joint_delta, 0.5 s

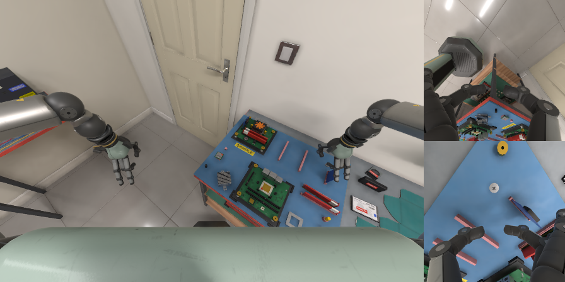R joints 100 73 -123 86 -69 5 -90, 452 -550 74, -3 0 -100, -97 -22 3, 31, tips 0 -25 129, 23 102 129, 0 23 131, -23 100 132. L joints 105 72 -117 119 -69 5 -44, 419 332 136, -1 -18 -98, 100 1 -1, 27, tips 0 24 129, 23 -102 129, 0 -21 130, -23 -102 129. Torso joints 774. Base. Head 0 54. Camera 127 -1 691, 58 0 -81, 0 -100 0

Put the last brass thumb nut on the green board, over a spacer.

R412443516175515637591501t500500500i500500500m500500500r500504497 L501500500500499501501501t500500500i500500500m500500500r500500500 B500500500
